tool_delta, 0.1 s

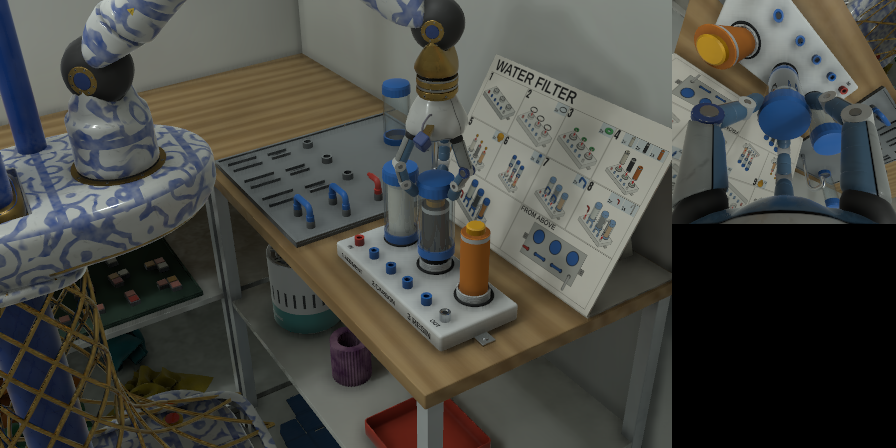R 119 600 1088, 0 100 1, -66 -1 75, 53, tips 0 -34 146, 30 18 147, -31 18 147. Base. Camera 782, -3 52 85, 100 6 0

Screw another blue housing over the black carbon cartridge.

R500501510500500500485t500515495i479489492m520489492
